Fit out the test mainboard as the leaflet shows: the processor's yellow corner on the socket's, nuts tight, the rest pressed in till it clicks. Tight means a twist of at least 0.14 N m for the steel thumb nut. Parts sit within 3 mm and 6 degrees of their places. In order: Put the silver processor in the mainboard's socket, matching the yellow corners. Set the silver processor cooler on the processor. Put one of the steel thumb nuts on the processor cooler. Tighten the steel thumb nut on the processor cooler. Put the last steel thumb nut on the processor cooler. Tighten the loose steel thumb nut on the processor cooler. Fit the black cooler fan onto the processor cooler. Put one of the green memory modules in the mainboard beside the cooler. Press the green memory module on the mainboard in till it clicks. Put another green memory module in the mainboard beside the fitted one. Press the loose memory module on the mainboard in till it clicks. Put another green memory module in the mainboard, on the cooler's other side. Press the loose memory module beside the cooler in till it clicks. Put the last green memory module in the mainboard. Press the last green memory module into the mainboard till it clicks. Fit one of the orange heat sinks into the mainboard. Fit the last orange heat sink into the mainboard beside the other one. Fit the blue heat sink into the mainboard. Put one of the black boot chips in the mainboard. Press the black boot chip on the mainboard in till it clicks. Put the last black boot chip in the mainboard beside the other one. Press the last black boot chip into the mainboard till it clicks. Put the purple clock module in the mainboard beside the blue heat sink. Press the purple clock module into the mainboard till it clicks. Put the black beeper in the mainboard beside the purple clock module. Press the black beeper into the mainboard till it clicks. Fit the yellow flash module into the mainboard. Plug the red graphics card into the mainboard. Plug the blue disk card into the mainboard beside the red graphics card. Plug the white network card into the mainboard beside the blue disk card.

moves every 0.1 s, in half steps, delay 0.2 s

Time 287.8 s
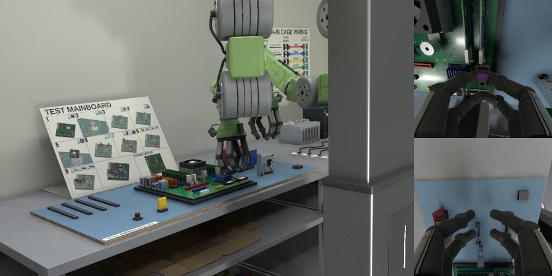C509 R550570676500600500570500429023t519480647i518519647m482519647r482480647e580528608 L520586619507598480571509570012t518513646i518485646m482496644r482507644e519525555

Le500480497
L500500497503498500500e498486496
Le500492494
L500502497
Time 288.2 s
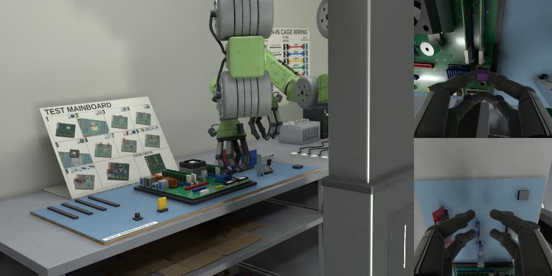C509 R550570676500600500570500429023t519480647i518519647m482519647r482480647e580528608 L520586619507598480571509570012t518513646i518485646m482496644r482507644e519525555

L500506497
L500508497501500501500
L500506497
L500504497
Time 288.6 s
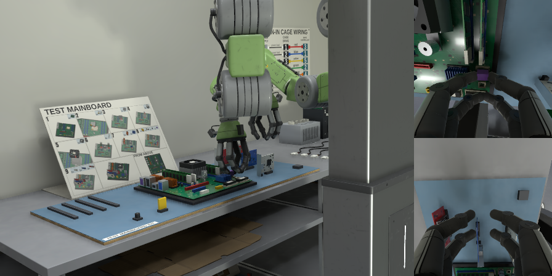C509 R550570676500600500570500429023t519480647i518519647m482519647r482480647e580528608 L520587619508598481570508571012t518513646i518485646m482496644r482507644e519524554

L500502497
hold
R500498497
hold
Lt500490496i500516494m500510495r500490495
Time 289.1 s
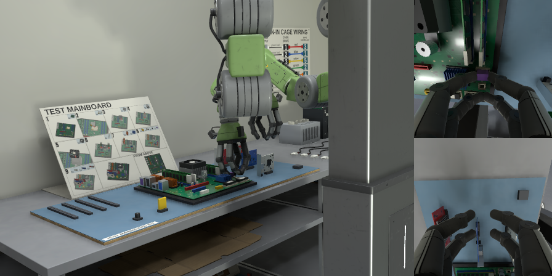C509 R550570676500600500570500429023t519480647i518519647m482519647r482480647e580528608 L520588619507598481570509571012t518513646i518485646m482496644r482507644e519525554

Lt500497499i500505499m500503499r500496499
Lt500501500i500499500m500499500r500501500
Lt500501500i500499500m500499500r500501500
Lt500502500i500498500m500498500r500502500
Lt500502500i500497500m500498500r500502500
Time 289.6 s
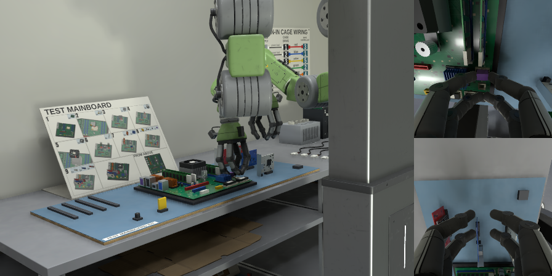C509 R550570676500600500570500429023t519480647i518519647m482519647r482480647e580528608 L520588619507598481570509571015t518514647i518484647m482494644r482508645e519525554

Lt500504500i500495500m500493500r500506500
Li500494500m500490501r500508501
Li500493501m500490502
Li500492501m500493502r500505501
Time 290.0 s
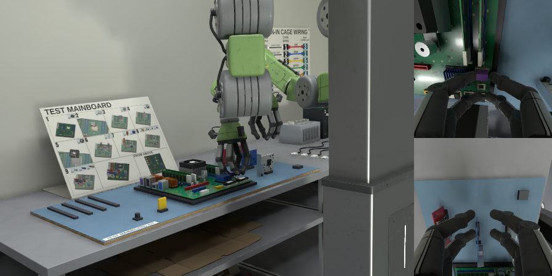C509 R550570676500600500570500429023t519480647i518519647m482519647r482480647e580528608 L520588619507598481570509571019t518518647i518483646m482490644r482512645e519525554

Lt500501500i500492501m500496501r500503501
Li500491502
Li500491502
Li500490502m500499500
Li500490502r500501500
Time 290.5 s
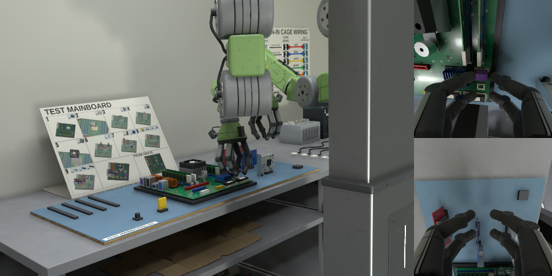C509 R550570676500600500570500429023t519480647i518519647m482519647r482480647e580528608 L520588620507598481570509571023t518520647i518481645m482481646r482518646e519525554

L497498494i500489502
L497496494
L497492494i500489503
L497490494504500501500i500489503
L498490493510500504500
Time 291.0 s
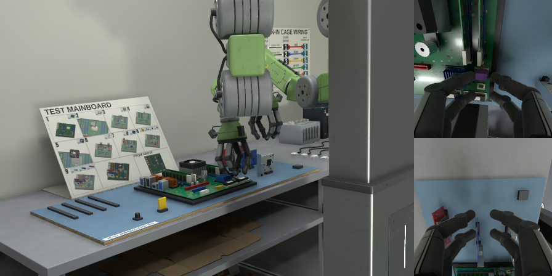C509 R550570676500600500570500429023t519480647i518519647m482519647r482480647e580528608 L520587620507598481570508570024t518520647i518479646m482481646r482519646e519525554

L500492492516500507500
L500492492519500507500
L498494490521500507500i500494501
L500496492517500505500
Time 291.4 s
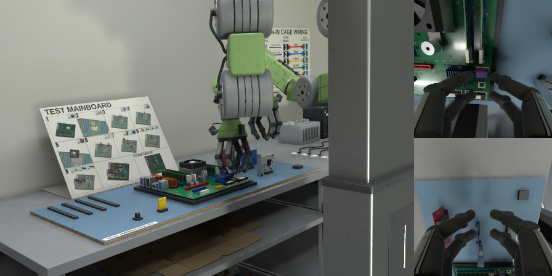C509 R550570676500600500570500429023t519480647i518519647m482519647r482480647e580528608 L520586619504599488570506571028t518520647i518475647m482481646r482519646e520526550

L500498494510500504500i500498500
Li500499500
Li500502500
Li500505499
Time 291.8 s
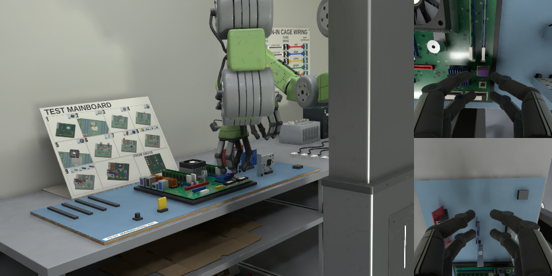C509 R550570676500600500570500429023t519480647i518519647m482519647r482480647e580528608 L519585619500600499571500571032t518520647i518472648m482481646r482519646e521529542

Li500506499
Li500506499
Li500505499
L498498496
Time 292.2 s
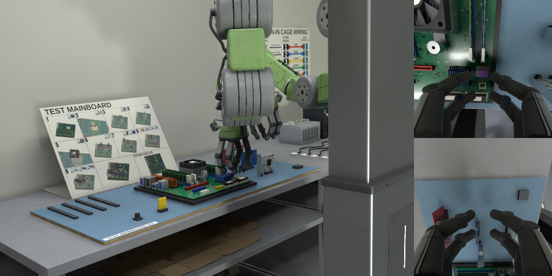C509 R550570676500600500570500429023t519480647i518519647m482519647r482480647e580528608 L519585619500600499570500571029t518520647i518475647m482481646r482519646e521530542

hold
L498500496
Li500501500
hold
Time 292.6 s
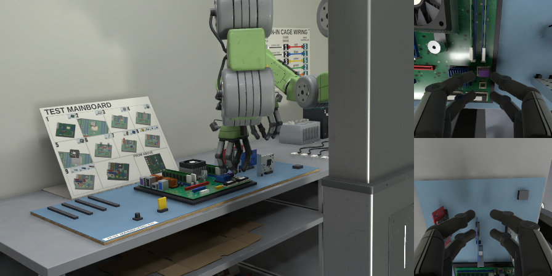C509 R550570676500600500570500429023t519480647i518519647m482519647r482480647e580528608 L519585619500600499570500571024t518520647i518480646m482481646r482519646e521530542

hold
Lt500495500i500504500m500504500r500496500
hold
Lt500495500i500504500m500504500r500496500
Lt500495500i500504500m500504500r500496500
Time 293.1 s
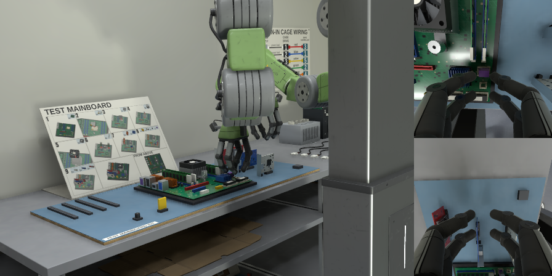C509 R550570676500600500570500429023t519480647i518519647m482519647r482480647e580528608 L519585618500600499570500571019t518517647i518482646m482482646r482518646e521530542

Lt500495500i500504500m500504500r500496500
Lt500495500i500504500m500504500r500496500
Lt500495500i500504500m500504500r500496500
Lt500495500i500504500m500504500r500496500
